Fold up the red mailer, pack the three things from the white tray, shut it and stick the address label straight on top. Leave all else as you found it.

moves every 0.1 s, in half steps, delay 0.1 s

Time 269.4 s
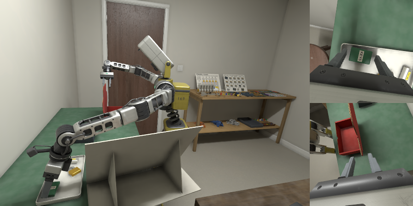C516 R403574605510584447402500481040e467540650 L411626378467594492477500597083e488560422

L500506500
hold
L502500500500500500472
hold
L500500500
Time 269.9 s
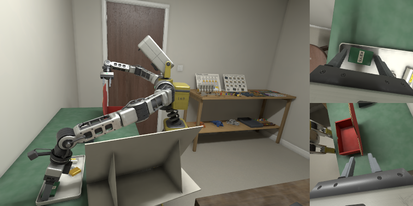C516 R403574605510584447402500481040e467540650 L411628378467594492478500597082e487561423

hold
L500496500
L500472500
L500448500
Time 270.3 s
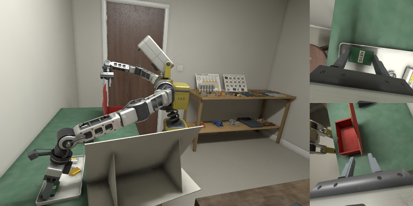C516 R403574605510584447402500481040e467540650 L411627378467594492478500597067e487561423

L500438500
Re500498500 L500442500e504472498
L500466500
L500490500
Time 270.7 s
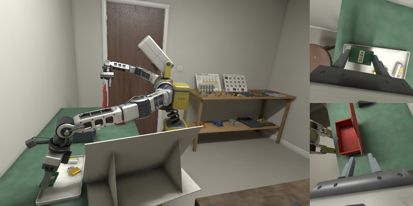C516 R403574605510584447402500481040e467540650 L411615378467594492478500597067e489556422

hold
L500500500
L502494506500502500500
L508474533500512500500
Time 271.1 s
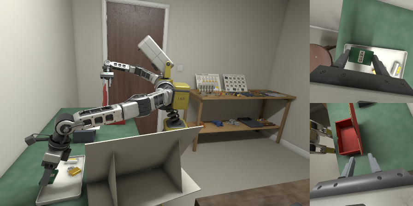C516 R403574605510584447402500481040e467540650 L411614378467594492478500597067e489555421

L514452563500522500500
L521442585500528500500
L526446600502532500500
L528458610502534500500
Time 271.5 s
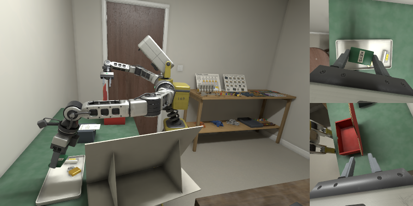C516 R403574605510584447402500481040e467540650 L414603393465594498495501600067e500552417

L529476616500532498500
L531490622500530498500
L529496622502528500500
L531500622502528498500
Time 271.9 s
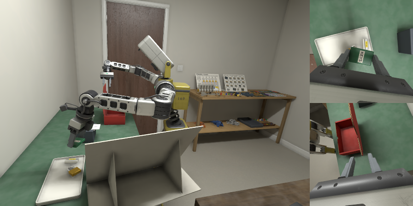C516 R403574605510584447402500481040e467540650 L421599419466594505518501598067e511553415

L531502622502530498500
L531502622502530498500
L531502622502528500500
Re500502500 L531500624502528500500e480488503
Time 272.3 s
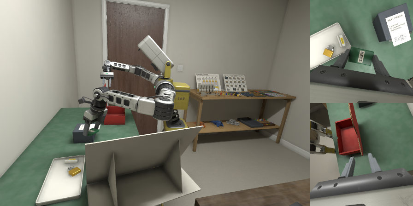C516 R403574605510584447402500481040e467540650 L428599445468594513539501592067e513554414

L529500624502530498500e468482506
R500500500 L529500622500528498500
L531502622500528500500
L531500622502528500500
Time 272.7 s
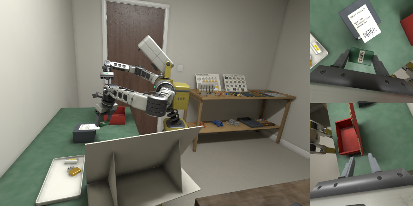C516 R403574605510584447402500481040e467540650 L434599473472594519558501582067e507551416

L529500620502528498500e428476526
L525500622502530498500e418470537
L519500623500530500500e409470547
L513500623500530500500e402472564
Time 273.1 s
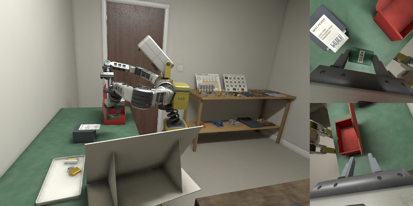C516 R403574605510584447402500481040e467540650 L440599500478594525574500567067e491546422

L503500624502530500500e403476574
L495500624502530500500e407482589
L487498623502530500500e414488597
L483498623502532500500e424496604
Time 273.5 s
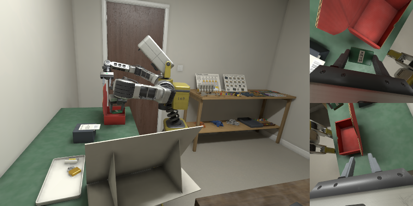C516 R403574605510584447402500481040e467540650 L441599527484594529588500548067e469541438

L483498623502532500500e436498606
L481508621502530502500
L479522615502528502500
L479550591500522500500
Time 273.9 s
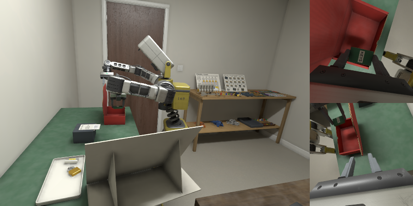C516 R403574605510584447402500481040e466540650 L437600554492594533597500526067e454540462

L477590551e479550557
L479602521502502502500e488552529
L486586505e495546510
Re498494498 L490564499e496536506
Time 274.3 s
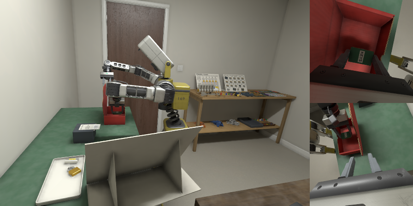C516 R403574605510584447402500481040e467540650 L433619565494594533598500518067e449550477

L494546500e498526506
L498528500500500500510
L500514498
hold
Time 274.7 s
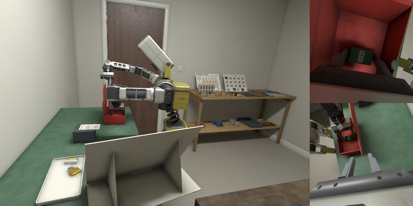C516 R403574605510584447402500481040e467540650 L433627565494594534598500518077e448556478

hold
hold
hold
L502446500
L506394500
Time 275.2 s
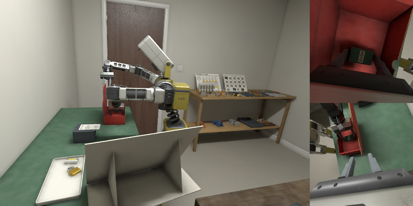C516 R403574605510584447402500481040e467540650 L433626565494594533598500519077e448557478

L511378491e509432483
L516390475498500500500e514436473
L520426437496502500500e522456441
L524466399494502498500e531478412
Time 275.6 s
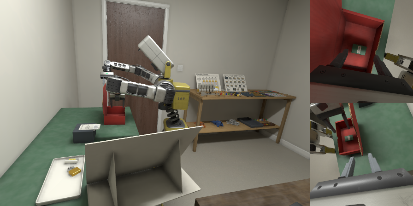C516 R403574605510584447402500481040e467540650 L435601561493594533598501518077e450543473

L525490381494502498500e540494398
L525500377492502498500e548502399
L523502377492500498500e558504401
L519504377492500498500e568506404
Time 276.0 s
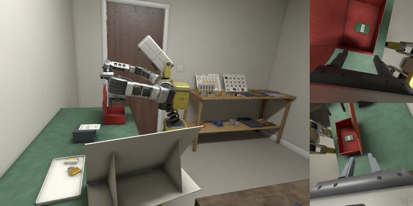C516 R403574605510584447402500481040e467540650 L441599535495596528598500517077e459541452

L505504376492502498500
L489502375490502497500
L467502380490502497500
L451502387490500497500
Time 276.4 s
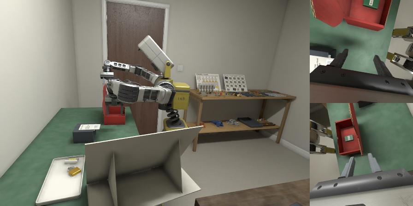C516 R403574605510584447402500481040e467540650 L441599508496597523599500516077e474543433

L443504388490500497500e534510474
L441504388492502500500e527504482
L447504385492502500500e525506483
L455502381492500500500e523506485
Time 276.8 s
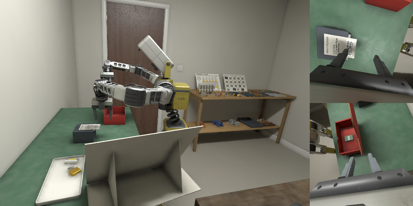C516 R403574605510584447402500481040e467540650 L428599483497598518599500515077e483546426

L461504379492500500500
L465506378490500499497
L467510378490500499500
L467514380490502499500
